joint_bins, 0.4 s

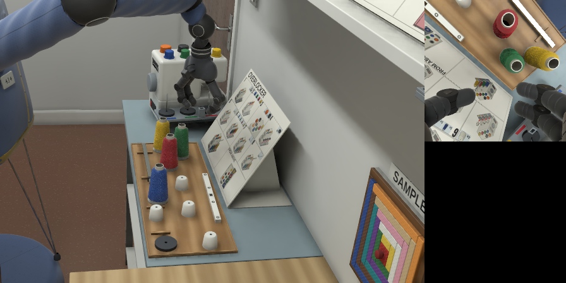R joints 127 27 -113 104 -71 29 24, 753 -66 179, 4 8 -100, -80 60 1, 57, tips 0 -40 166, 15 39 167, -15 39 167. Torso joints 469. Base. Camera 786 -1751 905, 1 90 -45, 100 3 8

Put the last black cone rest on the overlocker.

136 148 109 141 132 123 172 94 128 128 128 128 128 128 128 128 128 126 128 128 128
